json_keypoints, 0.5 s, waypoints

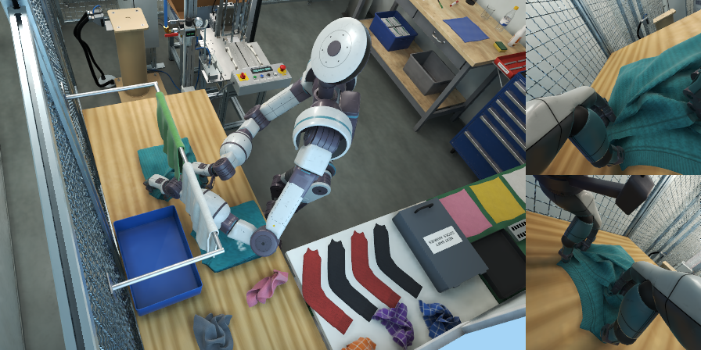R 517 241 27, 8 -3 -100, 93 -35 8, 68, tips 21 14 153, 30 103 154, 6 103 154. L 663 358 24, 5 -2 -100, -94 34 -6, 55, tips 21 -20 153, 30 -96 155, 6 -96 154. Base. Camera 282 1227 1669, -4 -57 -82, -96 -20 19
{"right": {"points": [507.0, 244.2, 146.7, 475.3, 256.0, 23.4, 557.8, 225.1, 30.9], "thumb": [21.3, 14.1, 153.1], "index": [29.6, 103.0, 154.5], "middle": [5.8, 102.8, 154.2]}, "left": {"points": [657.0, 360.3, 143.4, 628.0, 370.6, 21.4, 698.8, 345.2, 25.7], "thumb": [20.9, -20.1, 153.2], "index": [29.6, -95.7, 154.5], "middle": [6.0, -96.0, 154.4]}, "base": [0.0, 0.0, 0.000]}

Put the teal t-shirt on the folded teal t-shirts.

{"right": {"points": [509.5, 244.3, 143.9, 480.7, 254.7, 21.4, 554.2, 227.1, 27.0], "thumb": [21.4, 18.8, 153.1], "index": [30.2, 97.4, 154.4], "middle": [5.9, 97.1, 154.7]}, "left": {"points": [656.6, 361.3, 139.3, 633.2, 369.4, 17.3, 695.1, 347.2, 21.8], "thumb": [21.2, -25.1, 153.0], "index": [29.4, -90.4, 154.6], "middle": [6.0, -91.0, 154.4]}, "base": [0.0, -0.1, 0.000]}
